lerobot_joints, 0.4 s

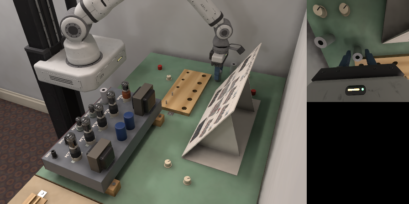R joints -23 52 88 0 40 24, 614 238 36, 0 0 -100, -1 -100 0, 44. Torso joints 534. Base. Camera 861 -896 795, -36 69 -62, 90 42 -6
{"j1.pos": -23.2, "j2.pos": 52.0, "j3.pos": 88.3, "j4.pos": 0.2, "j5.pos": 39.8, "j6.pos": 23.7, "grip.pos": 40, "t1.pos": 534.0, "forward.pos": 0.0, "left.pos": 0.0, "turn_left.pos": 0.0}

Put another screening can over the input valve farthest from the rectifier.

{"j1.pos": -23.2, "j2.pos": 52.0, "j3.pos": 88.3, "j4.pos": 0.2, "j5.pos": 39.9, "j6.pos": 23.7, "grip.pos": 0, "t1.pos": 534.0, "forward.pos": -0.1, "left.pos": 0.0, "turn_left.pos": 0.0}
